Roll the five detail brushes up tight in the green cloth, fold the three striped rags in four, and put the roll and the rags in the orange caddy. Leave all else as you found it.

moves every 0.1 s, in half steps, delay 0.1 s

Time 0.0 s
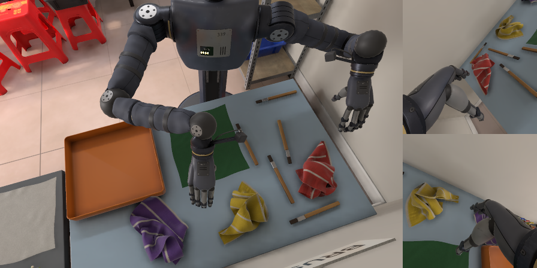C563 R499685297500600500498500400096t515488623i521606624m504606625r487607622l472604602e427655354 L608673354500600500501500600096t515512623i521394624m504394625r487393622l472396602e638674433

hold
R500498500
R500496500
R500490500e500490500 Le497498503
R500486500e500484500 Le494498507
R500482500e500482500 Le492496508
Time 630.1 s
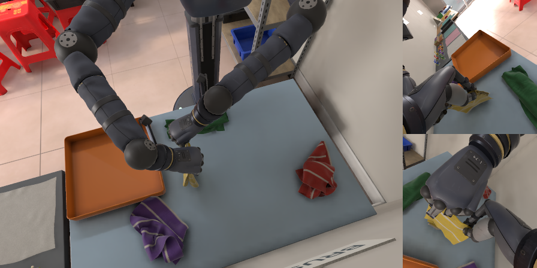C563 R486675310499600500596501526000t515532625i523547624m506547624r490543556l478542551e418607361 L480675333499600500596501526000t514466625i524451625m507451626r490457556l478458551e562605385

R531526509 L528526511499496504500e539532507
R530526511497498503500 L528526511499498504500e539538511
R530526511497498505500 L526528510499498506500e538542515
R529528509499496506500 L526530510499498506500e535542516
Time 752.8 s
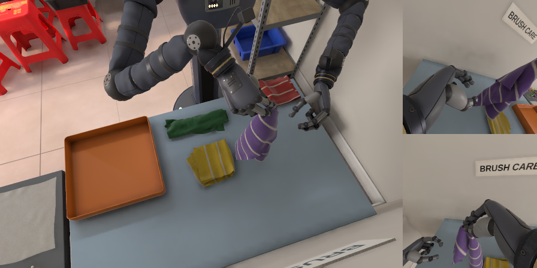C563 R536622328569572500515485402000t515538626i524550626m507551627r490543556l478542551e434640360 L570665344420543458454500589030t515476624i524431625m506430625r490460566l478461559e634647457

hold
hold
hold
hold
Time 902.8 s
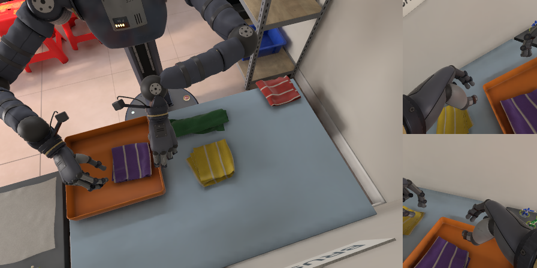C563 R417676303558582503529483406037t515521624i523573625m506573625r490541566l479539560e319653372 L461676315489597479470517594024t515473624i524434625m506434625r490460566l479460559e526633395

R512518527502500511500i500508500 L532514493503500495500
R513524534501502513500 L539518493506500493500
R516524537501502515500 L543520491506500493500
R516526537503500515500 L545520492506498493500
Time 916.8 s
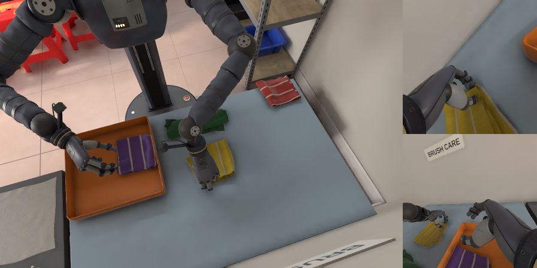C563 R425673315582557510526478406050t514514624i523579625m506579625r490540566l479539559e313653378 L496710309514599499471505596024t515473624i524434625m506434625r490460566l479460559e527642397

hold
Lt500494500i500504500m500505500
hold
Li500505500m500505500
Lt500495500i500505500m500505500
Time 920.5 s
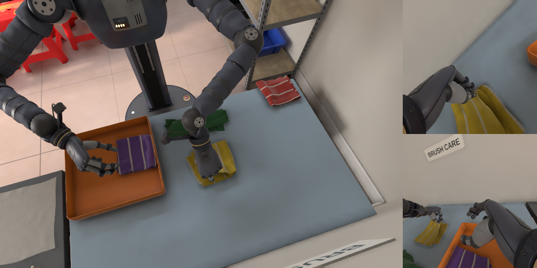C563 R425673315582557510526478406050t514514624i523579625m506579625r490540566l479539559e313653378 L498701311510599496471507595000t514461625i524450626m505450626r490457556l478458551e532639401

L508476510495500511500
L508476510495500511500
L508474508493500511500
L506478508494500509500
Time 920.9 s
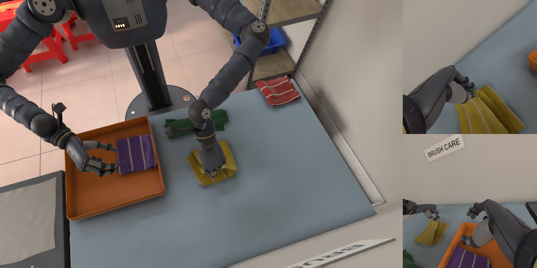C563 R425673315582557510526478406050t514514624i523579625m506579625r490540566l479539559e313653378 L499696312502600491470509595000t514461625i524450626m505450626r490457556l478458551e538636406

L506482508496500507500
L505488505497500505500
hold
L500498500500500502500
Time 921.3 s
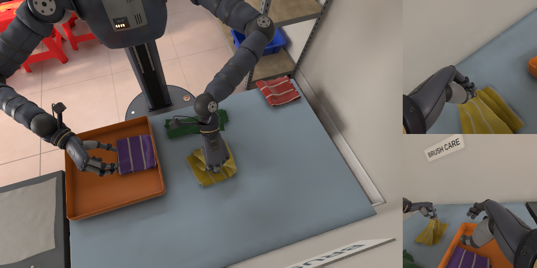C563 R425673315582557510526478406050t514514624i523579625m506579625r490540566l479539559e313653378 L500691314496599488470511595000t514461625i524450626m505450626r490457556l478458551e541636409

hold
hold
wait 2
Rt501502500i500498500m500497500 L501496502
R500496500t501505500i500496500m500495500 L501492502498502501500
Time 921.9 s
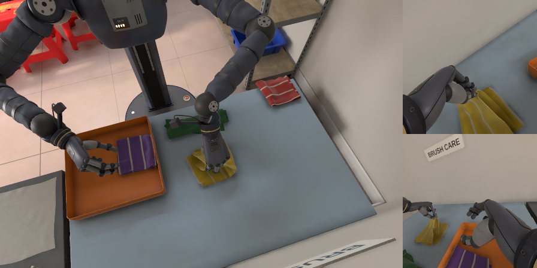C563 R425673315582557510526478406050t514514624i523579625m506579625r490540566l479539559e313653378 L500691314495599487469511595000t514461625i524450626m505450626r490457556l478458551e541636409

R500492502500502498500i500495500m500496500 L503484503497502505500
R498490501502502499500t500502500i500499500m500499500 L505480503496500507500
R498488500502502499500t500506500i500498500m500497499r500500499l500500499 L507474506494500507500
R500484500503502497500t500501500i500500501m500499500r500500501l501500500 L509468506492500508500
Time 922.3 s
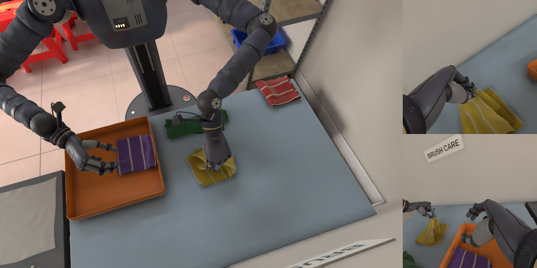C563 R425672315582556509525479405042t515518624i523575625m506575625r490540566l479539559e313653378 L501688314492599485470512595000t514461625i524450626m505450626r490457556l478458551e543635411

R500482502503502497500t500506500i500497500m500496500r500500499l500500499 L511460507491500512500
R498480501503504497500t500499500i500499500m500501500r500500501l500500501 L512456509491502514500
R498478500503504495500m500501500 L512452509489502514500e523482532
R498478500505504495500i500501500 L512452511489500514500e521484532
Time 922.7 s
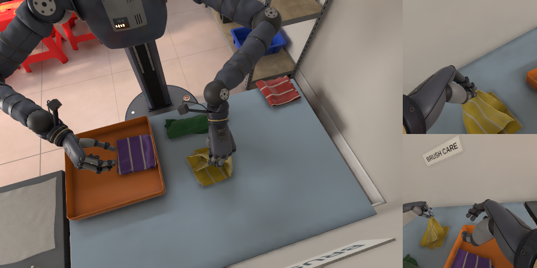C563 R425668315584554509523480405036t515522624i523573625m506572625r490540565l479539559e312653379 L503680315484596479469515594000t514461625i524450626m505450626r490457556l478458551e547633417

R498478500505504497500 L510452509489500514500
R498480500503504497500 L510454509490502516500
R498480500503504495500 L508454508490502516500
R498478500505504495500 L506452508488502516500
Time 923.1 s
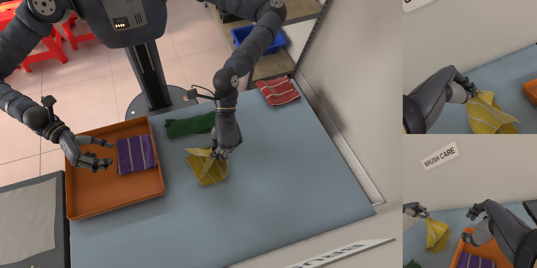C563 R424663315586551508519483403039t515520624i523574625m506574625r490540566l478539560e312652379 L505670317473592471468520593000t514461625i524450626m505450626r490457556l478458551e552631423

R498478500505504497500 L504452507488500516500
R498478501503504497500 L501452506488500516500
R500478502503504495500 L496452507488502516500
R498480500503504495500 L498452508488502516500
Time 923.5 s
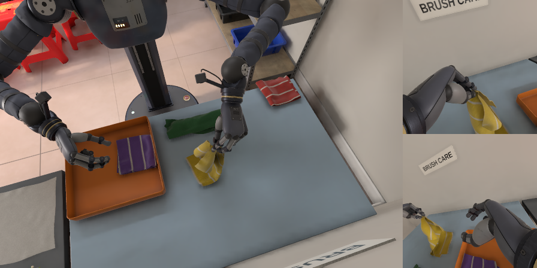C563 R424658315587548507516485402039t515520624i523574625m506574625r490540566l478539560e312652379 L505659318463585464466524591000t514461625i524450626m505450626r490457556l478458551e554630429

R498480500503502495500 L497452505486502515500e508492518
R498478500505502497500 L497454505488500518500e508492518
R500478500505504497500 L495452505488500518500
R500478502503504495500 L495452505488502516500
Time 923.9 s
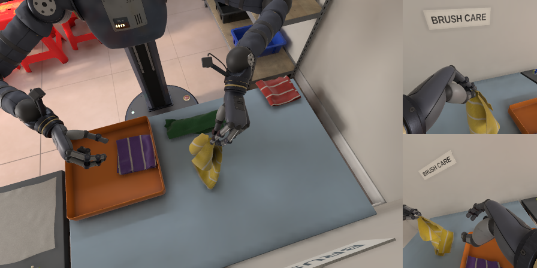C563 R424653315589545506513488402039t515520624i523574625m506574625r490540566l478539560e312651379 L504648319452576456463528589000t514461625i524450626m505450626r490457556l478458551e556629433

R498478501503504495500 L492454506486502515500
R498478500503504495500 L490454506486502517500
R498478500505504497500 L489456504487500520500
R498478500505504497500 L485458503487500520500
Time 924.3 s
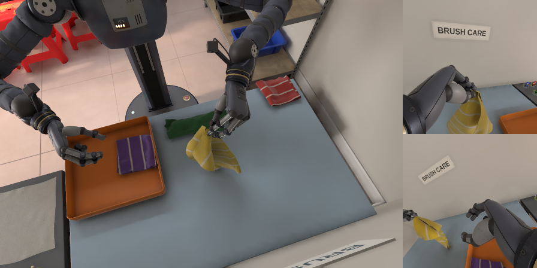C563 R424648315591541504509490401039t515520624i523574625m506574625r490540566l478539560e312651379 L502637320443565450461532586000t514461625i524450626m505450626r490457556l478458551e557629436

R498476500503504495500e499492498 L481460504486502517500
R498478501503504495500 L477462503485502519500
R498478501505504495500 L473464502485502519500
R498476500505504495500 L471466501485502519500
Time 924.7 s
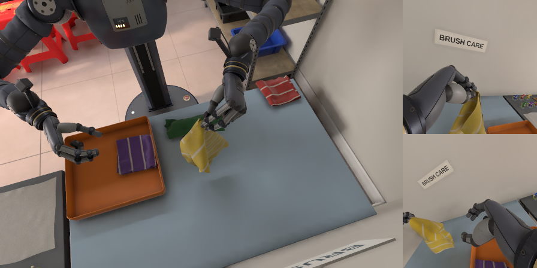C563 R423643315592538503506493400039t515520624i523574625m506574625r490540566l478539560e311650378 L498628321434551445457535583000t514461625i524450626m505450626r490457556l478458551e557631436

R500476500503504495500 L467468499486500517500
R500478500503504495500 L464472498488500516500
R498480500505504495500 L462476497489500514500e485526476
R498480500505504497500 L460478497491500510500e484522474
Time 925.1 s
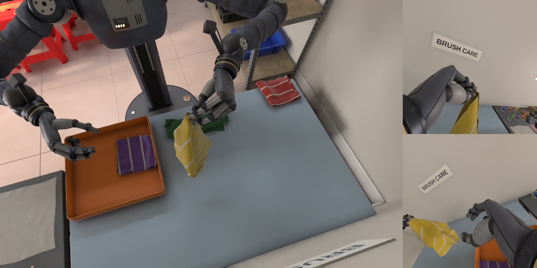C563 R423638314594535501503496400039t515520624i523574625m506574625r490540566l478539560e312650378 L490620321428536441453537580000t514461625i524450626m505450626r490457556l478458551e555638433

R498482501503504497500 L458482496494502507500
R498484501 L460486497497500505500
R500490500502502499500 L464492496
R500490500 L468494497
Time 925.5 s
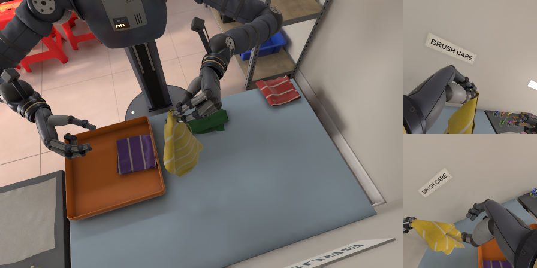C563 R423634314595532500500499400039t515520624i523574625m506574625r490540566l478539560e312649377 L481616320426529439451538578000t514461625i524450626m505450626r490457556l478458551e551642427

R500492500500500498500 L476494497
R500494500500502498500 L482496498
L488498499
hold
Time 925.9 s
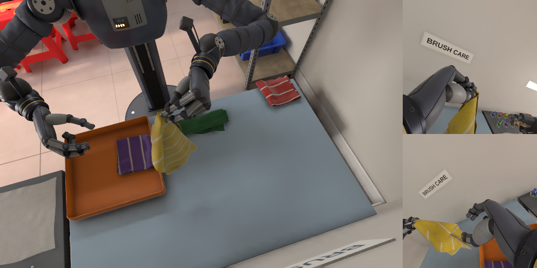C563 R423633314595531499499499400039t515520624i523574625m506574625r490540566l478539560e313649377 L476615319426529439450537578000t514461625i524450626m505450626r490457556l478458551e548644422

L498498501
hold
hold
L500500500
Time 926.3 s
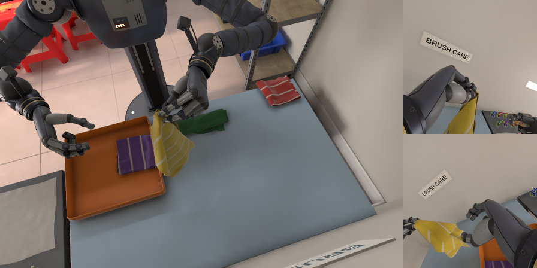C563 R423633314595531498499500400039t515520624i523574625m506574625r490540566l478539560e313650377 L475615319426529439450537578000t514461625i524450626m505450626r490457556l478458551e548644422

hold
hold
hold
L500500500
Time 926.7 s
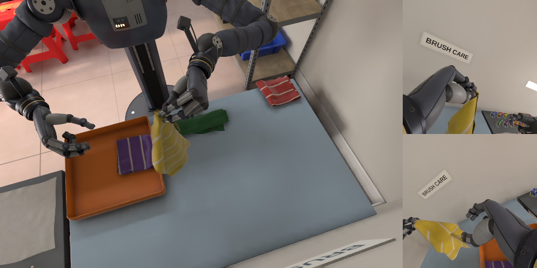C563 R423633314595531498499500400039t515520624i523574625m506574625r490540566l478539560e313650377 L475615319426529439450537578000t514461625i524450626m505450626r490457556l478458551e548644422

hold
hold
hold
hold
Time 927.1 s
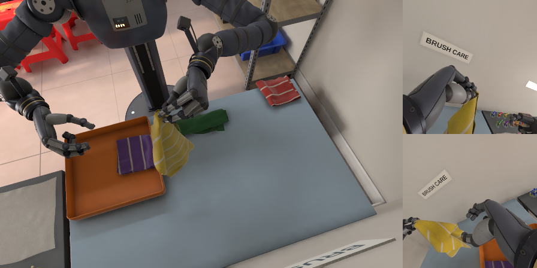C563 R423633314595531498499500400039t515520624i523574625m506574625r490540566l478539560e313650377 L475615319426529439450537578000t514461625i524450626m505450626r490457556l478458551e547644422

hold
hold
hold
hold
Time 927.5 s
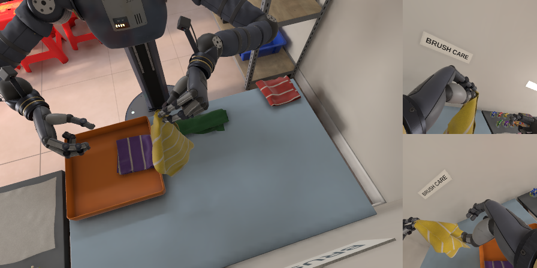C563 R423633314595531498499500400039t515520624i523574625m506574625r490540566l478539560e313650377 L475615319426529439450537578000t514461625i524450626m505450626r490457556l478458551e547644422

hold
hold
hold
hold
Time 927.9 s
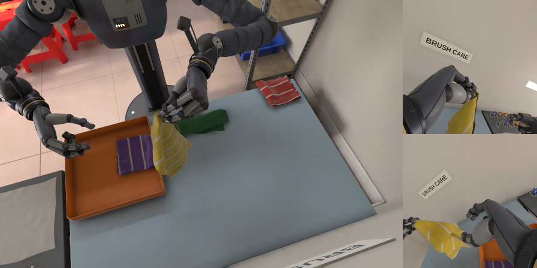C563 R423633314595531498499500400039t515520624i523574625m506574625r490540566l478539560e313650377 L475615319426529439450537578000t514461625i524450626m505450626r490457556l478458551e547644422

hold
hold
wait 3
R498504501500498502500t500495500i500505500m500506500 L500498500500502500500
R497510503501498506500 L500496500500504500500
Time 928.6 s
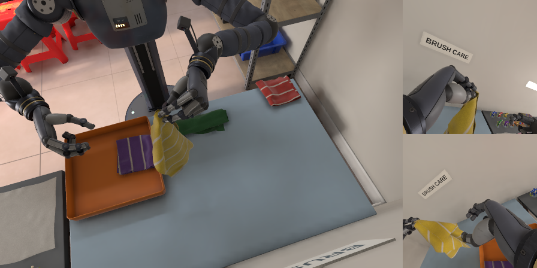C563 R423633314595531498499500400039t515520624i523574625m506574625r490540566l478539560e313650377 L475615319426529439450537578000t514461625i524450626m505450626r490457556l478458551e547644422

R497518505499498512500 L500494500498506500500
R498526508496496516500m500501500 L500492502498508500500
R496538509495496521500 L500490500500510500500
R493546511496494528500 L498488500502514500500
